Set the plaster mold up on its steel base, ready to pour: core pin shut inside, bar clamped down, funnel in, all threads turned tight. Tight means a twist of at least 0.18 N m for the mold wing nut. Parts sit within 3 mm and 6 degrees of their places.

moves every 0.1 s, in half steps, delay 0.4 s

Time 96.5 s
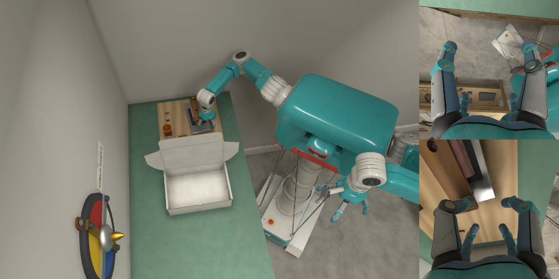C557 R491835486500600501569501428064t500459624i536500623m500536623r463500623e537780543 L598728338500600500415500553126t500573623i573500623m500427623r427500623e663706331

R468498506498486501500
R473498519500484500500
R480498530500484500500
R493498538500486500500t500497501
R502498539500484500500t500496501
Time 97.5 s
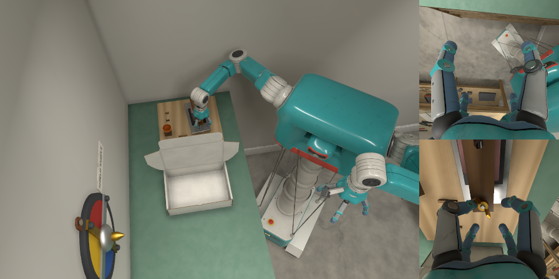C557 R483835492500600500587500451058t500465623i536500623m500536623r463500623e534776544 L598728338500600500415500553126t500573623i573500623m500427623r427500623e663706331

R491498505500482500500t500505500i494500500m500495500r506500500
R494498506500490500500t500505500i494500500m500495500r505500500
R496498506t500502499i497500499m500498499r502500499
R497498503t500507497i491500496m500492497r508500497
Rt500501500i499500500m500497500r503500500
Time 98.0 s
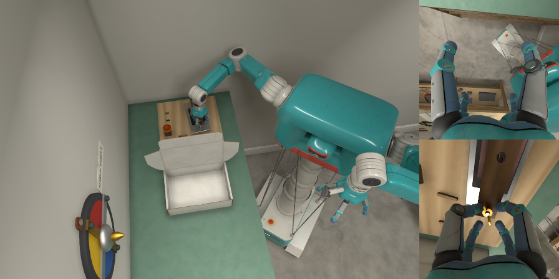C557 R480836493500600501596500473031t500479623i522500624m500523623r477500623e533774544 L598728338500600500415500553126t500573623i573500623m500427623r427500623e663706331

Rt500503499i494500498m500495499r505500499
Rt500506497i490500495m500491496r510500495
Rt500498501i502500501m500501501r499500501
hold
Rt500495502m500505503
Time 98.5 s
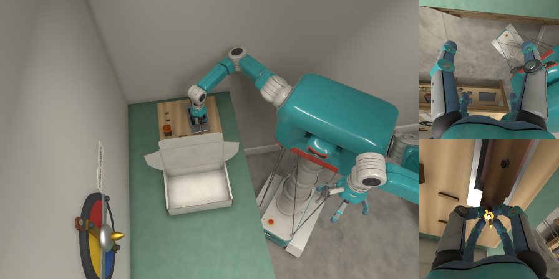C557 R479836494500600501597500475021t500483622i516500622m500518622r482500622e532774544 L598728338500600500415500553126t500573623i573500623m500427623r427500623e663706331

hold
R500498500500504500500
R500498500500526500500
R500498500500548500500
R501498502500558500500t500501500
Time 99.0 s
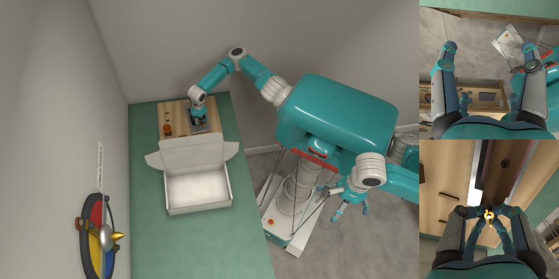C557 R480836494500600501597500475024t500481623i518500623m500519623r482500623e532774544 L598728338500600500415500553126t500573623i573500623m500427623r427500623e663706331

R502498499500562500500
R502498499500562500500m500499500
R500498500500560500500e506526494
R500498500500560500500
R500498500500562500500m500499499
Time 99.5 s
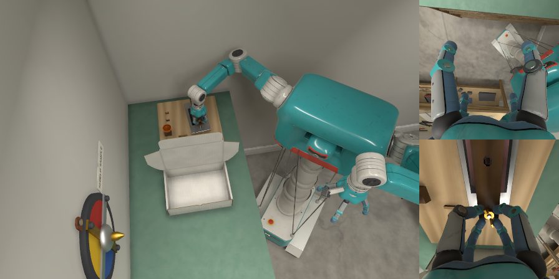C557 R480836494500600500574500433025t500481623i518500623m500519623r481500623e533777543 L598728338500600500415500553126t500573623i573500623m500427623r427500623e663706331

R501498502500562500500
R500498500500562500500
R502498499502560499500
R500498500502560499500
R500498500500562500500
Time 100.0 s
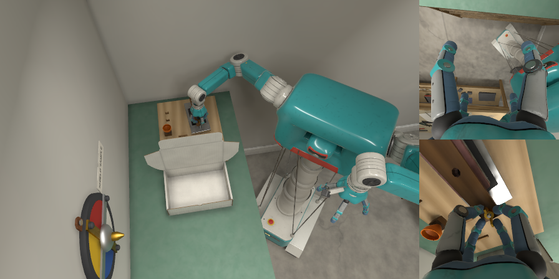C557 R479836494500600500526500404025t500481623i518500623m500519623r481500623e535783542 L598728338500600500415500553126t500573623i573500623m500427623r427500623e663706331

R503498501501562502500
R503498501500562500500t500502499e507528489
R500498500500562500500e503514495
R500498500500562500500e500498500
R502498499500558500500
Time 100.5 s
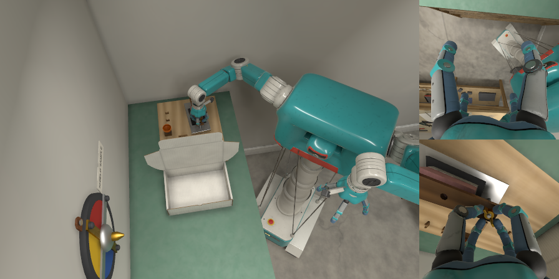C557 R479836494500600501470501405025t500481623i518500623m500519623r481500623e536788540 L598728338500600500415500553126t500573623i573500623m500427623r427500623e663706331

R502498499500538500500m500498500
R500498500
Rt500503499
Rm500497499
R502498499500500500500
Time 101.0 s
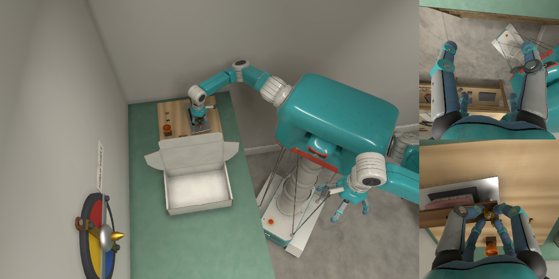C557 R479836494500600501432500426026t500480623i518500623m500520623r481500623e537791539 L598728338500600500415500553126t500573623i573500623m500427623r427500623e663706331

R502498499500486500500
R500498500500470500500m500497499
R500498500500462500500t500503499m500497499
R501496502500462500500t500503499
R501496502500476500500m500499500
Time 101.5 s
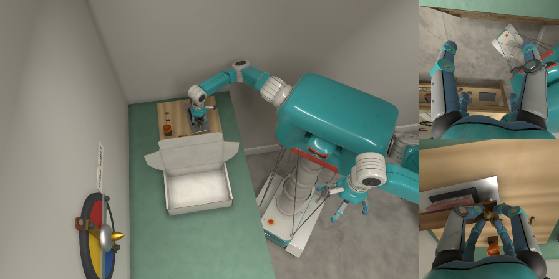C557 R479836494500600501436500423025t500481623i518500623m500519623r481500623e537790539 L598728338500600500415500553126t500573623i573500623m500427623r427500623e663706331

Rt500499500m500501500
hold
R500498500500500500500t500498501
R500494500t500495501i505500500m500505501r496500500
R498480501t500487500i513500500m500513500r487500500
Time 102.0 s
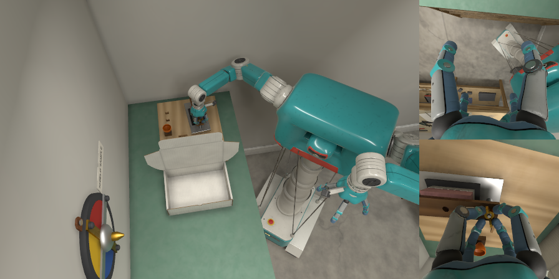C557 R480835494500600501458501409020t500483622i518500623m500517623r481500623e536787540 L598728338500600500415500553126t500573623i573500623m500427623r427500623e663706331

R494466500t500480500i521500500m500521500r480500500
R472466497t500483500m500518500r482500500
R448476494
R426490493
R413502491
R406506489
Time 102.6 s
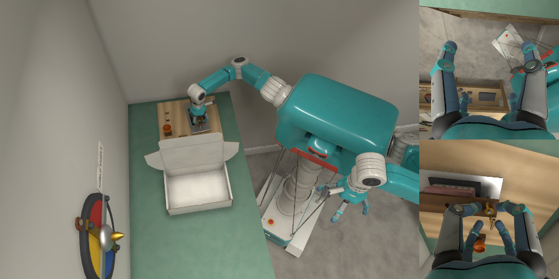C557 R478831494500600501458501409051t500467623i532500623m500531623r468500623e533785540 L598728338500600500415500553126t500573623i573500623m500427623r427500623e663706331

R403508487
R406508489
R415508490
R428512492
R441516494
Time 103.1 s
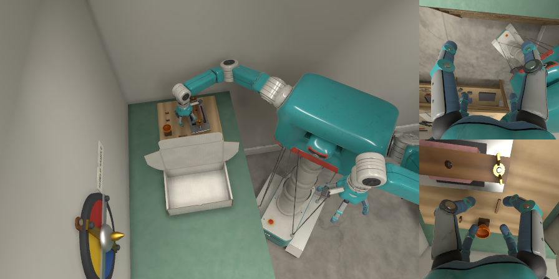C557 R456830491500600501457501409066t500460623i540500623m500539623r460500623e515782529 L598728338500600500415500553126t500573623i573500623m500427623r427500623e663706331

R463522497
R483524499
R496516501
R500504500
hold
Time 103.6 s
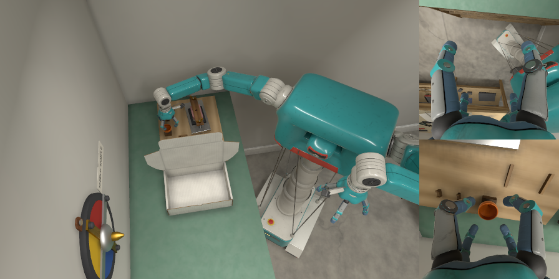C557 R435835489500600501457501410066t500460623i540500623m500539623r460500623e503782516 L598728338500600500415500553126t500573623i573500623m500427623r427500623e663706331

hold
hold
R501498502
hold
R500506500t500501500i499500500m500499500r501500500
R499522498
